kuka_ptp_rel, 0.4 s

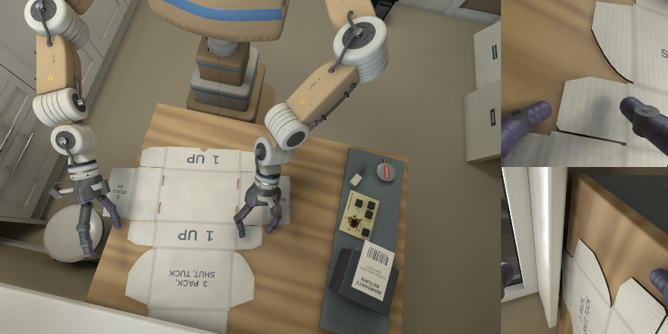R joints 83 7 -88 35 -19 -6 -89, 756 -105 899, 81 35 -46, -46 -11 -88, 116, tips 0 -68 146, 0 65 147. L joints 104 22 -125 74 -36 -22 -101, 668 255 854, 73 3 -68, 32 -90 31, 58, tips 0 38 146, 0 -36 146. Torso joints 406. Base. Camera 703 215 1547, -28 -2 -96, -21 98 5

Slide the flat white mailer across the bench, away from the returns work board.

R: PTP_REL {A1 -0.06, A2 -0.56, A3 -0.10, A4 -1.16, A5 0.07, A6 0.59, A7 -0.12}
R: GRIP(120.4)
R: SET_index({index_x 0.0, index_y 1.3, index_z -0.5})
L: PTP_REL {A1 -0.28, A2 -0.28, A3 -0.04, A4 -0.70, A5 0.18, A6 0.32, A7 -0.19}
L: GRIP(60.7)
L: SET_index({index_x 0.0, index_y -1.2, index_z 1.1})
